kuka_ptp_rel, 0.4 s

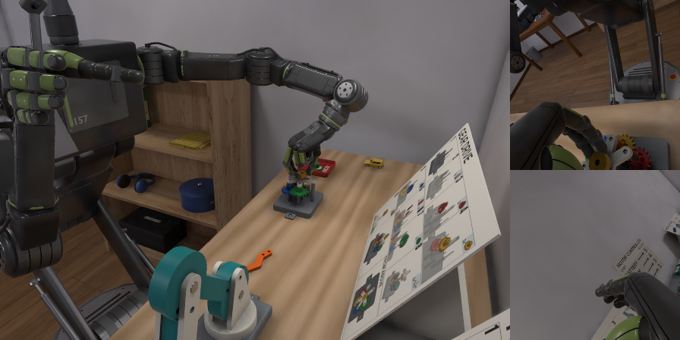R joints 42 11 -6 132 -16 -80 92, 538 -248 428, 95 32 -2, 32 -92 23, 96, tips 15 -12 123, 21 106 124, 4 106 125, -13 107 122, -28 104 102. L joints 90 37 -98 52 126 -103 -121, 509 284 99, 0 0 -100, 73 69 0, 18, tips 13 -31 124, 24 -63 125, 5 -65 125, -10 -43 56, -22 -41 51. Torso joints 376. Base. Camera 878 -458 491, -52 74 -43, 82 57 -1

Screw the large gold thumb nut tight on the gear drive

R: PTP_REL {A1 0.19, A2 -0.01, A3 0.00, A4 -0.14, A5 0.05, A6 -0.06, A7 -0.03}
L: PTP_REL {A1 -0.10, A2 7.82, A3 1.42, A4 9.26, A5 2.94, A6 12.31, A7 19.29}
L: GRIP(36.8)
L: SET_thumb({thumb_x 0.3, thumb_y 9.6, thumb_z 0.2})
L: SET_index({index_x 0.1, index_y -8.9, index_z 0.2})
L: SET_middle({middle_x 0.3, middle_y -7.9, middle_z 0.4})
L: SET_ring({ring_x 0.5, ring_y 2.3, ring_z 5.7})
L: SET_little({little_x 0.5, little_y 2.5, little_z 3.9})
SET_torso({t1 -0.9})
